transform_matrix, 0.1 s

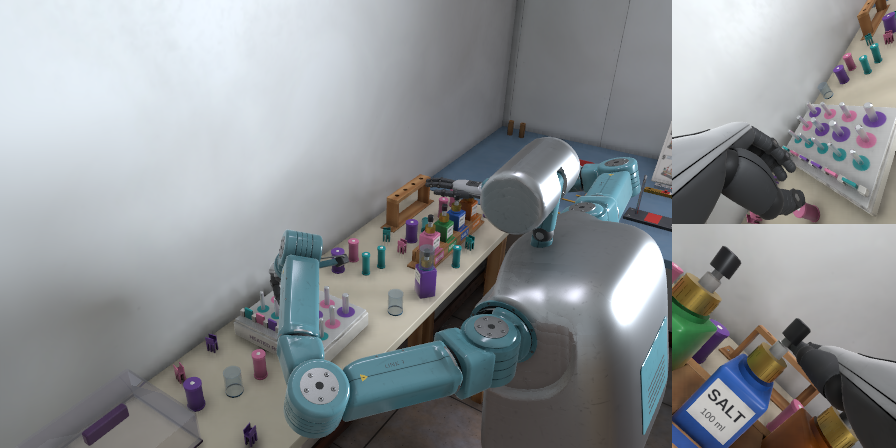R 565 -515 866, 46 -1 -89, 89 2 46, 29, tips 56 104 74, 27 143 97, 4 153 102. L 536 258 998, 1 0 -100, -92 39 0, 22, tips 16 -28 125, 24 -65 126, 6 -65 125. Base. Camera -176 997 1784, 53 -68 -50, -79 -61 -2
right matrix: -0.016 0.886 0.463 0.565 1.000 0.020 -0.005 -0.515 -0.014 0.462 -0.887 0.866; gripper: 0.029; thumb: 0.056 0.104 0.074; index: 0.027 0.143 0.097; middle: 0.004 0.153 0.102
left matrix: -0.386 -0.923 0.006 0.536 -0.923 0.386 0.001 0.258 -0.003 -0.005 -1.000 0.998; gripper: 0.022; thumb: 0.016 -0.028 0.125; index: 0.024 -0.065 0.126; middle: 0.006 -0.065 0.125
base: 0.000 0.000 0.000

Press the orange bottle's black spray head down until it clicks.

right matrix: -0.013 0.884 0.467 0.565 1.000 0.016 -0.003 -0.518 -0.011 0.467 -0.884 0.868
left matrix: -0.386 -0.923 0.004 0.536 -0.923 0.386 0.002 0.257 -0.003 -0.003 -1.000 0.997
